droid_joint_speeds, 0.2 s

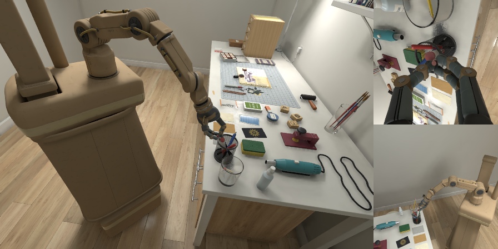R joints 66 67 69 24 21 128, 294 -440 147, 33 -37 -87, -63 60 -49, 0, tips 0 -9 122, 10 7 123, -10 3 122. Torso joints 532. Camera -113 -727 609, 49 56 -66, 79 -61 7

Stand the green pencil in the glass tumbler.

[0.00, 0.00, 0.00, 0.00, 0.00, 0.00, 1.00, 0.000, 0.000, 0.000, 0.000, 0.000, 0.000, 0.000, 0.000, 0.000, 0.000]
